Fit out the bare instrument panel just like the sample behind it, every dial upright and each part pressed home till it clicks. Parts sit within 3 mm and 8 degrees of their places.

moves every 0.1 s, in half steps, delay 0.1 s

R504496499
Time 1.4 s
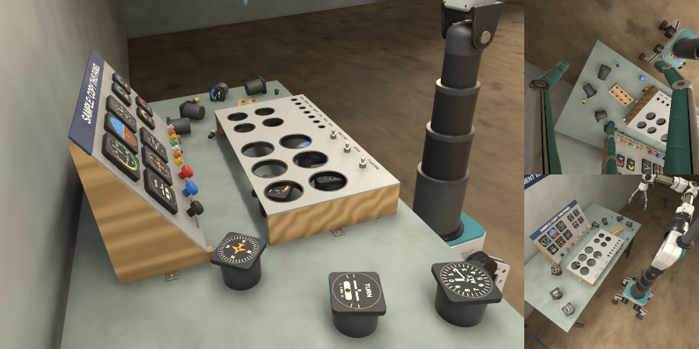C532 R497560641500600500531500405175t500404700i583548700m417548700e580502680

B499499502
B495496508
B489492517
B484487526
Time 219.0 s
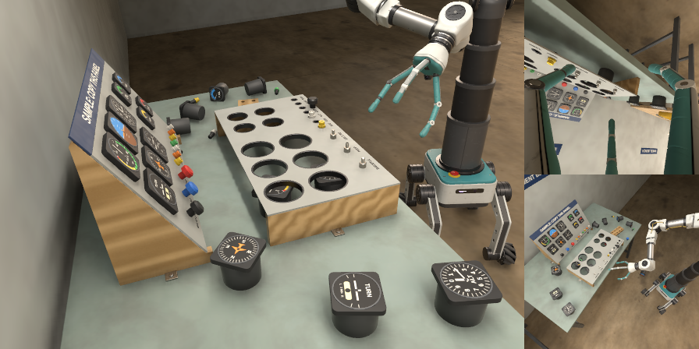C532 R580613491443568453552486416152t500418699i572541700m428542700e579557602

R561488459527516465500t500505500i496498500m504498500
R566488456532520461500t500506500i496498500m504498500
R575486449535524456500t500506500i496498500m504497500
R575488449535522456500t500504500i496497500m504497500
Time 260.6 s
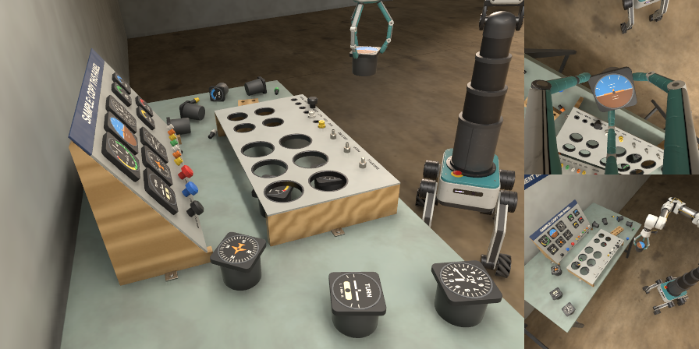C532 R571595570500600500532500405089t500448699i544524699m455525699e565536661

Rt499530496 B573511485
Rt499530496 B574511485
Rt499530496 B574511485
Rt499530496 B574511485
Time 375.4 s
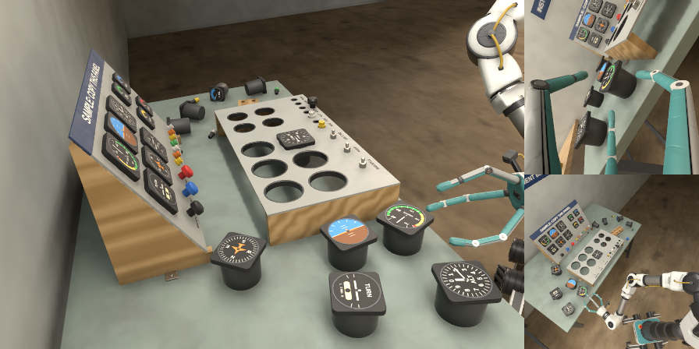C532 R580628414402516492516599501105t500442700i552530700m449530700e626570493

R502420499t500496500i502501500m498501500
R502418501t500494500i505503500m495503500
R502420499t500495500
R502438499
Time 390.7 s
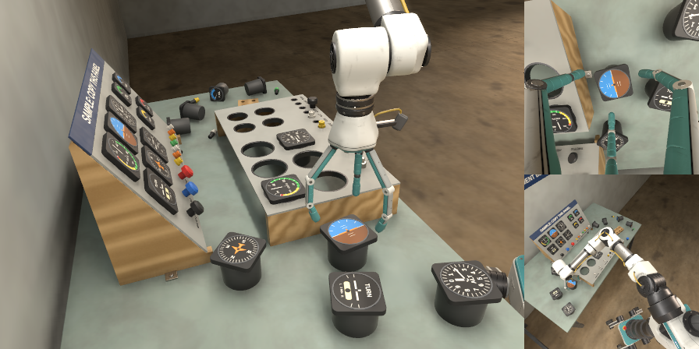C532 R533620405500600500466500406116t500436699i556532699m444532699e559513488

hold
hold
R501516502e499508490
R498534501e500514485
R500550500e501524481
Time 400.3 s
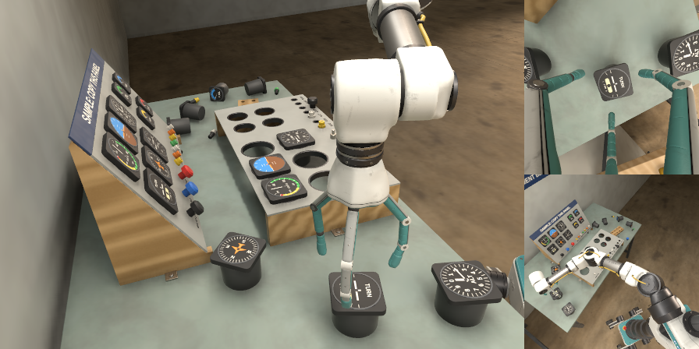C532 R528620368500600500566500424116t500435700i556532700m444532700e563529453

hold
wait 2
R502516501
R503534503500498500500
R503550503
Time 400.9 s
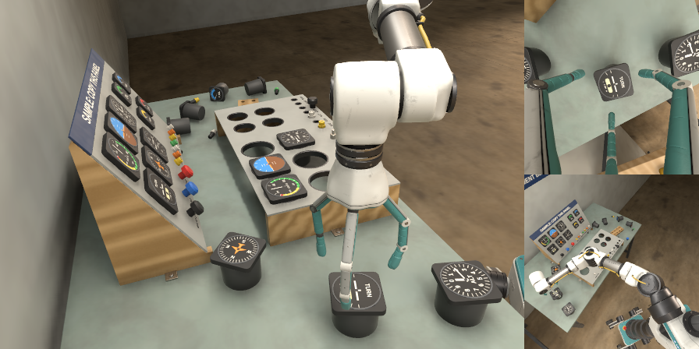C532 R528623368500600500566500425116t500435700i556532700m444532700e564530452

R501550504t500502500i498499500m502499500
R502536501t500508500i493496500m507496500
R502520501t500511500i490494500m510494500
Rt500511500i490494500m510494500
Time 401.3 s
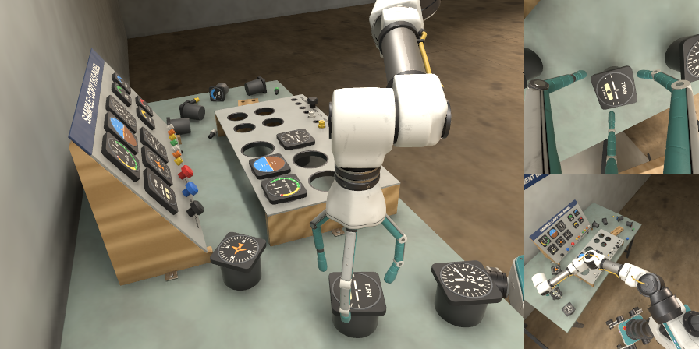C532 R528630368501600500566500425101t500443700i549529700m451528700e565533450

Rt500511500i490494500m510494500
Rt500505500i499500500m501500500
Rt500510499i487492499m514492499
Rt500520497i473483495m528484495
R505492503t500529495i462477492m538477492
R508462512
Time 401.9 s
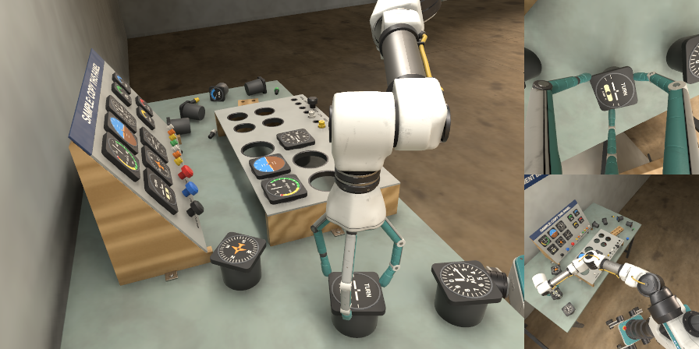C532 R527630368500600500566500425090t500449699i544527699m455526700e565533450

R514424525500498500500i464478492e478462538
R522390552501496502500e468442574
R529370579500492500500e463422602
R531372606500492500500
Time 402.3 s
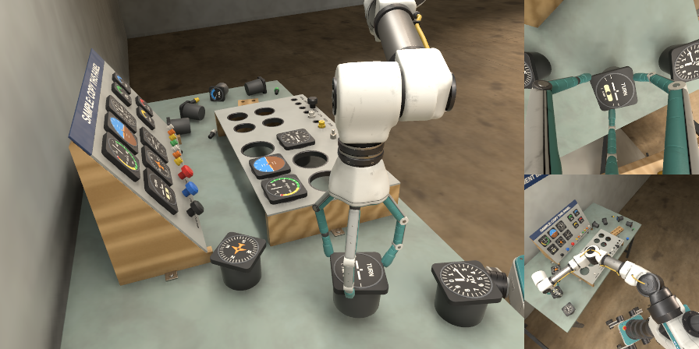C532 R530617375499600500568500426089t500450699i544527699m456527700e561525461

R524380624500490500500
R511402638499488498500
R497422647501488498500
R486446637501488498500
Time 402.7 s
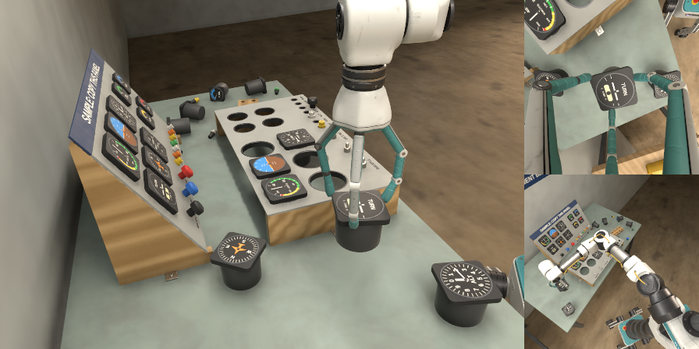C532 R532601396499600500572500431089t500450699i544527699m456527700e558510484

R478466623501490498500
R473480612500490500500i465476492
R467490614502490499500
R459492629502488499500
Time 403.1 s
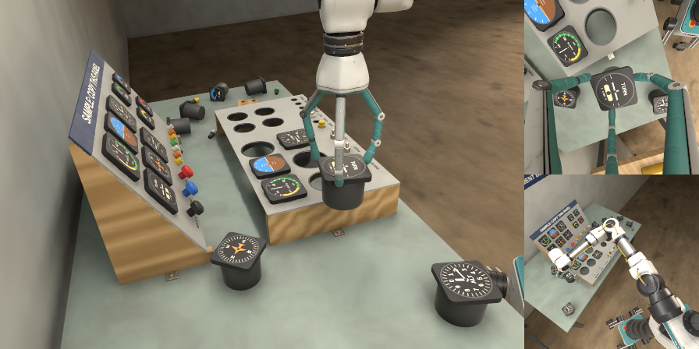C532 R527597415500600500576500435089t500450699i544527699m456527700e560497498

R455494645502486499500
R450492655500486500500
R452492656500486500500
R457492638500488500500m535476491
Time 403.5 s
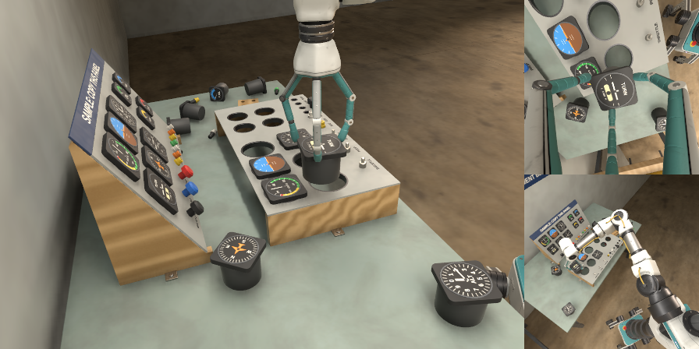C532 R519597439500600500581500441089t500450699i545526699m456527700e565485509

R462492620500490500500e524468539
R462494611500490500500
R457496615501490502500
R442502628501490502500
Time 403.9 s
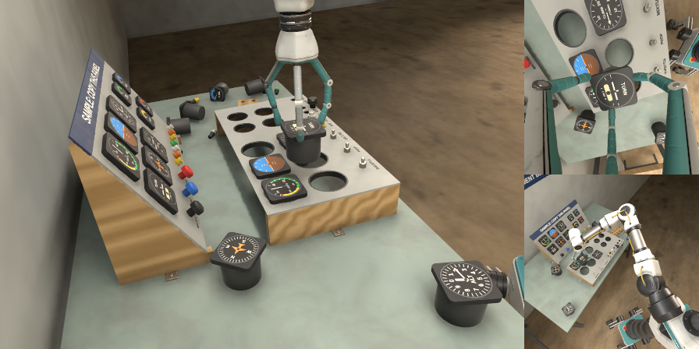C532 R511597458500600500584499446089t500449699i545526699m456526699e570479516

R427506634502490501500
R406514628500490500500
R393522613500492500500
R404532585501494502500
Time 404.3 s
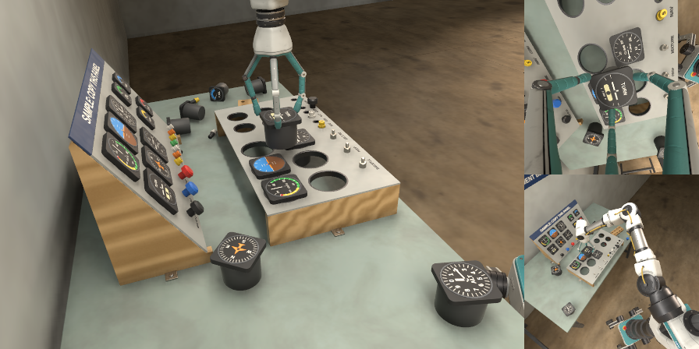C532 R497600478501600500587499451089t500449699i545526699m456526699e569480516

R424536560
R456528536
R478514519502498501500
R494502508
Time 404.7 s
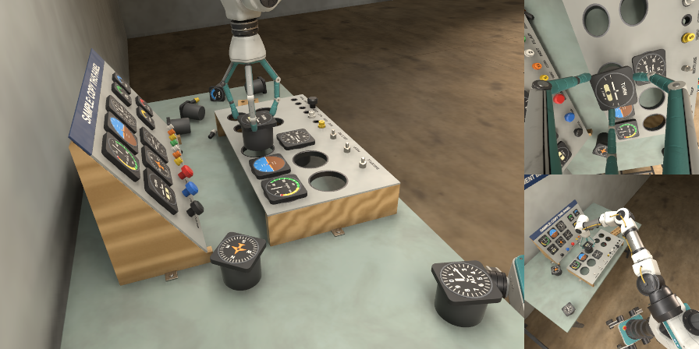C532 R486606486500600500588500452089t500449699i545526699m456526699e566487511

R501496502
hold
hold
Rm534476492
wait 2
R504508501496500499500t500542491i450468484m550468484
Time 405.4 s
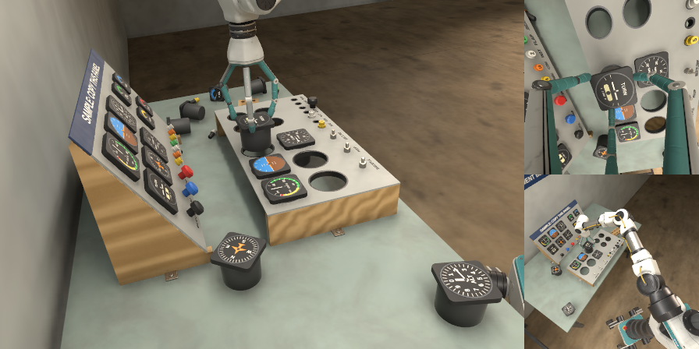C532 R486606487500600501588500453089t500449699i544526699m456526699e566488511

R506522500495500497500t500545489i446466481m554465481
R506536500495500497500t500546489i445465481
R506546498m554464480
R504556499
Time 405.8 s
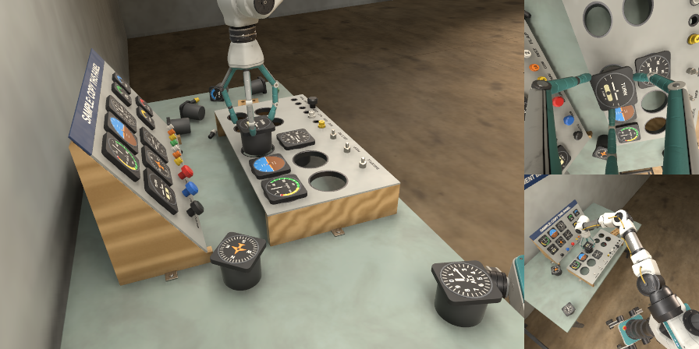C532 R486611486501600498588498453089t500450699i544527699m456526699e564491508

R504564501
R504564501
R504558501
R504550501
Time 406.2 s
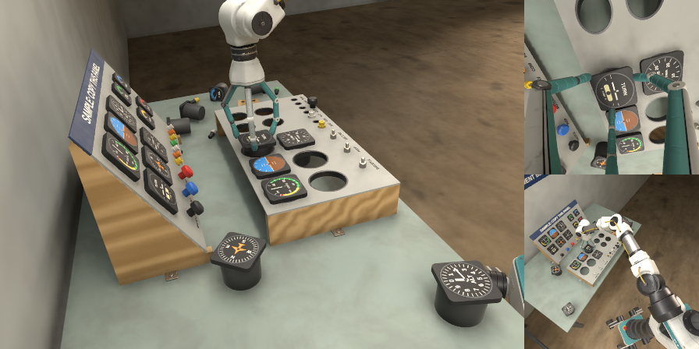C532 R486622486502600498588497453089t500450699i544527699m456526699e562497503

R506544500
R508538500t500543490i446462480m554462480
R506534500t500544490i445466482m556466481
R504522499
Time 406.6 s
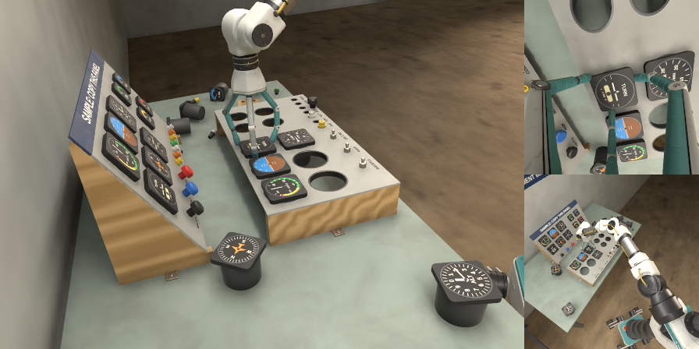C532 R486625486501600498588498453089t500449698i543526698m456526699e561500500

R504508499
R504494499
R506482498
R506482500
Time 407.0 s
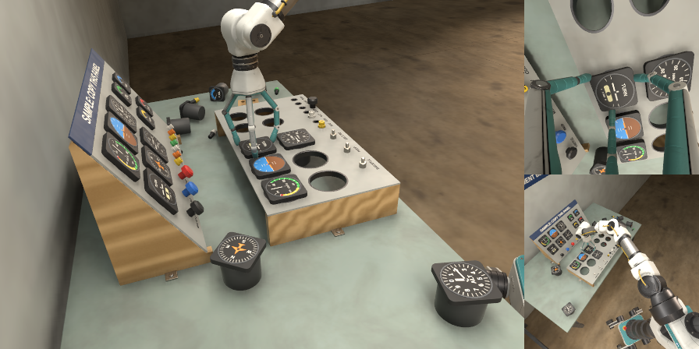C532 R486624486502600498588498453088t500451698i543528699m456527699e561499501

hold
R506484500i444466481
hold
hold
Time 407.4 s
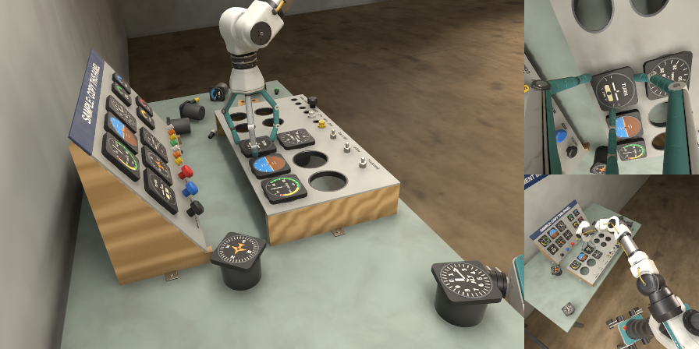C532 R486623486502600498588498453089t500451698i544528699m457527699e562497503

hold
hold
R506492500
R508492500
hold
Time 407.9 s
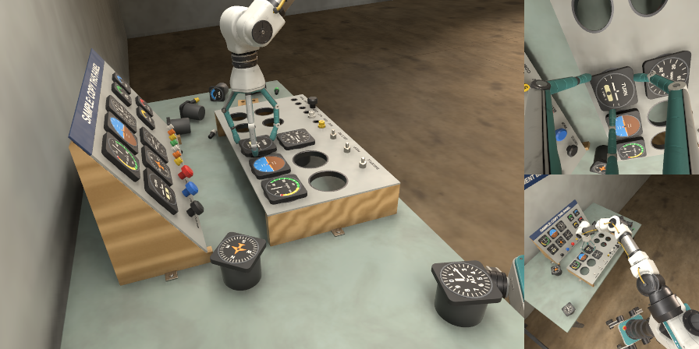C532 R486623486502600498588498453088t500451698i544527699m457527699e562497503

R506492500
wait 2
R506496500
R506500500t500534494i456474489m542473489
Rt500512499i485491499m515490499
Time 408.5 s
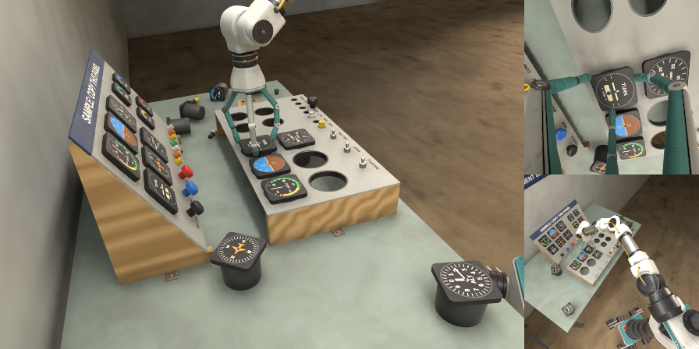C532 R486623486502600498588498453089t500450698i544528699m456527699e562497503

Rt500499500i501500500m500501500
Rt500499500i501501500m500501500
Rt500499500i501501500m499501500
Rt500499500
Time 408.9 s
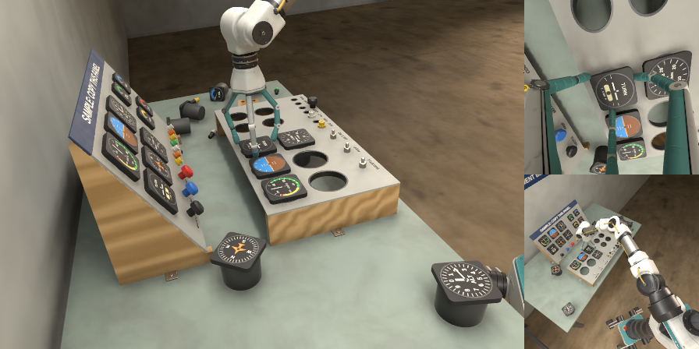C532 R486623486502600498588498453094t500447698i546529699m454529700e562497503

Ri501500500
hold
R504494499
R504492499i499500500
Rt500504501i498497500m501497499
R506492500t500509501i494494500m506495499
